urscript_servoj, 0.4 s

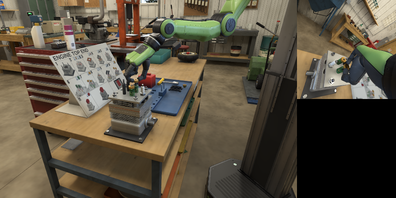R joints 32 -3 63 -51 -20, 687 -136 1009, 16 -17 -97, 95 30 10, 8, tips 18 31 106, 18 62 108, 6 45 65, -10 43 57. Torso joints 923. Base. Camera 917 481 1240, -38 -83 -42, -91 42 -1
servoj([0.5669, -0.0441, 1.0926, -0.8891, -0.3533])
rq_move(234)
set_thumb([0.018, 0.031, 0.106])
set_index([0.018, 0.062, 0.108])
set_middle([0.006, 0.045, 0.065])
set_ring([-0.010, 0.043, 0.057])
set_torso([0.923])
set_base([0.000, 0.000, 0.0000])

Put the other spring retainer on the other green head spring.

servoj([0.5691, -0.0435, 1.0681, -0.8632, -0.3587])
rq_move(245)
set_thumb([0.018, 0.032, 0.105])
set_index([0.019, 0.057, 0.106])
set_base([0.000, 0.000, -0.0002])
